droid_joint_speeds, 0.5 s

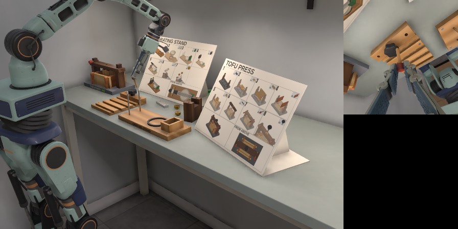R joints 15 57 3 65 10 86 22, 535 -66 141, -40 31 -86, -62 -79 1, 16. Torso joints 453. Base. Camera -738 -1237 612, 74 56 -37, 59 -81 -5

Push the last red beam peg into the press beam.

[-0.22, -0.59, 0.00, 0.91, -0.10, -1.02, 0.01, 0.94, 0.000, 0.000, 0.000, 0.000]
